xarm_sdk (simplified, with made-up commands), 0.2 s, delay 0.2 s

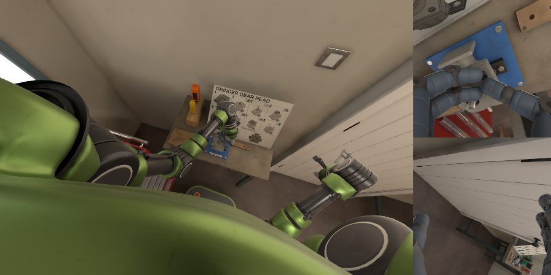R 436 -433 242, 66 -39 -64, 55 -33 77, 126, tips 0 -75 146, 12 74 147, -12 74 147. L 459 44 68, -13 12 -98, -50 -86 -4, 0, tips 0 8 129, 12 -8 131, -12 -7 130. Base. Head 20 66. Camera 89 19 918, 38 14 -91, 34 -94 0
right.set_servo_cartesian([435.7, -432.7, 241.9, 130.0, 0.1, 59.2])
right.set_gripper_position(850)
right.move_thumb(0.0, -74.9, 145.6)
right.move_index(11.5, 73.7, 146.7)
right.move_middle(-11.5, 73.7, 146.7)
left.set_servo_cartesian([459.4, 44.4, 67.6, -177.6, 10.0, -29.9])
left.set_gripper_position(0)
left.move_thumb(0.0, 7.8, 129.3)
left.move_index(11.5, -8.1, 131.1)
left.move_middle(-11.5, -6.5, 130.0)
base.move(0.0, 0.0, 0.0)
head.move(20.1, 65.9)

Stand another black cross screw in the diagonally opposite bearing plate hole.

right.set_servo_cartesian([435.8, -432.6, 241.9, 130.0, 0.1, 59.2])
right.move_index(11.5, 73.6, 146.8)
right.move_middle(-11.5, 73.6, 146.8)
left.set_servo_cartesian([459.5, 44.3, 67.7, -177.7, 10.0, -29.9])
left.set_gripper_position(77)
left.move_thumb(0.0, 15.3, 129.2)
left.move_index(11.5, -14.2, 131.1)
left.move_middle(-11.5, -13.8, 130.0)
